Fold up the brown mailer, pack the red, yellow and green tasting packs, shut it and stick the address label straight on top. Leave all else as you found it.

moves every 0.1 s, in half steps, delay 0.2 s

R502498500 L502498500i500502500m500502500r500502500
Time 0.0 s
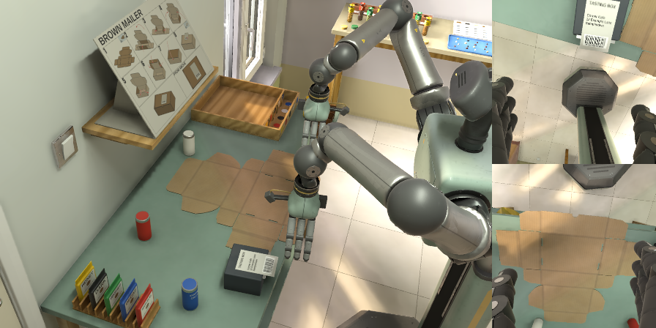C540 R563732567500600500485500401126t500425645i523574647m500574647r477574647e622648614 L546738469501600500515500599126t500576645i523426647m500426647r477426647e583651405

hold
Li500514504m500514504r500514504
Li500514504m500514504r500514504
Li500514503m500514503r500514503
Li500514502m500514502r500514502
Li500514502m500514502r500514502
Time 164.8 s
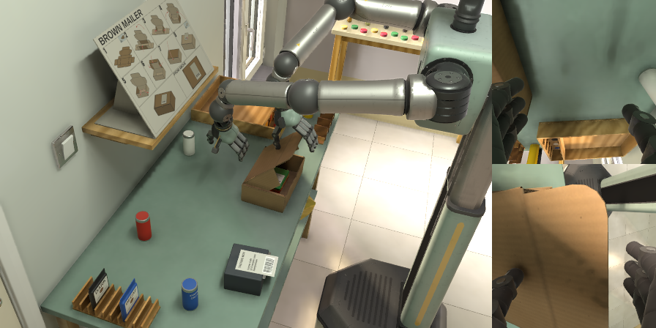C540 R554758590533593486585464462115t500433644i523565647m500565647r477566647e585653641 L497775605510591539408493540110t500565645i523437647m500437646r477438647e552678541

L527556513e519548506
L541572488502500500500e495522471
L530550481e494516475
Rt500501500 L515516489
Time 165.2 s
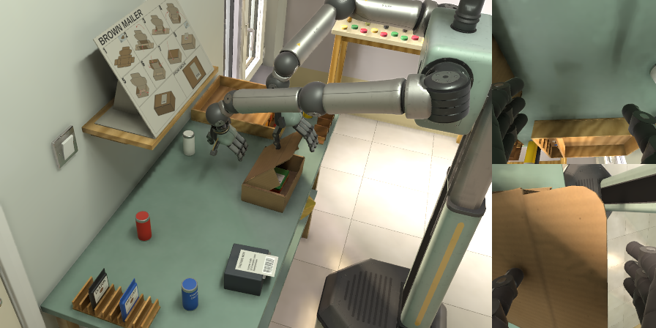C540 R554757591533593486586464463115t500432645i523565647m500565647r477566647e585653641 L498784612515589542409495541110t500565645i523437647m500437646r477438647e560690553

hold
hold
hold
hold
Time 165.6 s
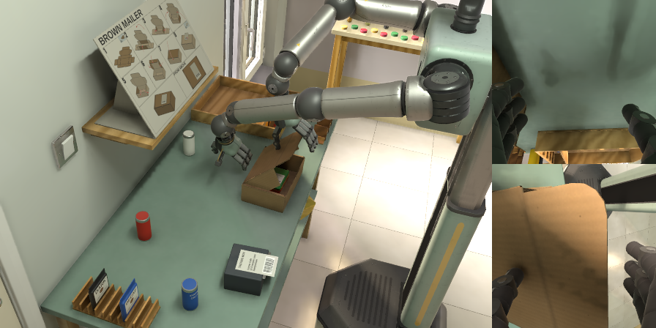C540 R554758590533593486585464462115t500432645i523565647m500565647r477566647e585653641 L501791610514589544409495541110t500565645i523437647m500437646r477438647e559691549

L509496495
R504498498 L511494493
hold
hold
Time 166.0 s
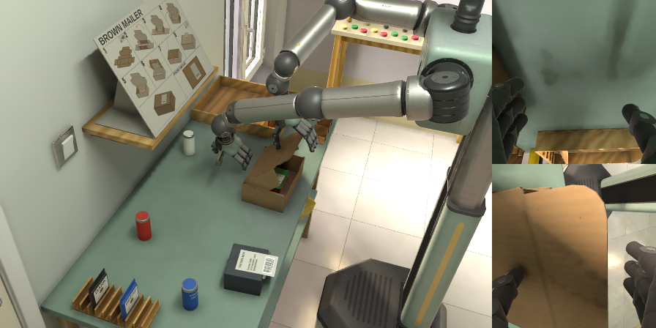C540 R554758590533593486586464462115t500433645i523565647m500565647r477566647e585653641 L501791611514589543409495541110t500565645i523437647m500437646r477438647e559690549

hold
R513520495497498492500t500501500 L513500491500498500500
R521540492493494485500 L520502484500496500500
R517550494497494494500 L518500478500494500500
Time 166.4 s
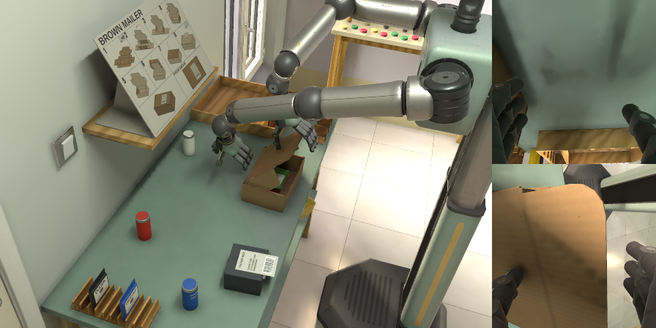C540 R554757590533593486585464462115t500433645i523565647m500565647r477566647e585653641 L502791610514589544409495541110t500565645i523437647m500437646r477438647e558689547

R508548497501498506500 L518500480
R504544500505500515500 L513498487500498500500
R500540504508500519500 L508496497
R495536506508500521500
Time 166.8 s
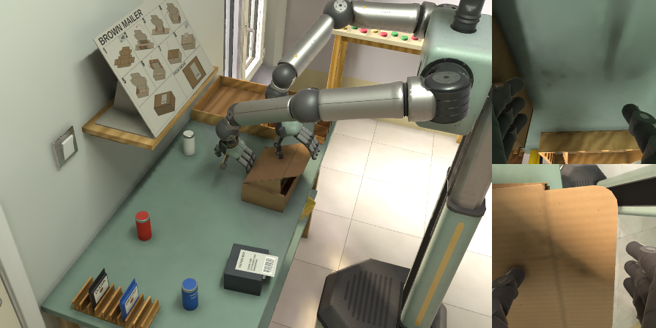C540 R556767589537592485585461466113t500434645i523565647m500565647r477566647e584660638 L505792607513589544408495538110t500565645i523437647m500437646r477438647e554686538

R491534505508500523500t500499500e500504500 Lm500499500
R489532507508500523500
R489530507508500523500t500498500
R495526506508500523500t500498499
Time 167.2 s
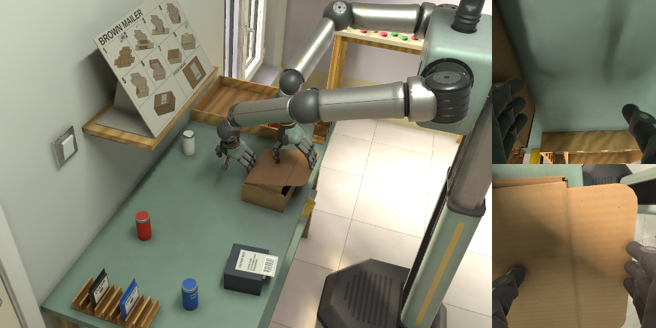C540 R555775590521597491590477464113t500434645i523565647m500565647r477566647e584662640 L505791606513589544407494537109t500565645i523437647m500438647r477438647e553685537

R502520502508500523500
R504516500510500523500
R504514500510500523500m500499500 Lm500498500
R500514500508500523500t500501501e500516498
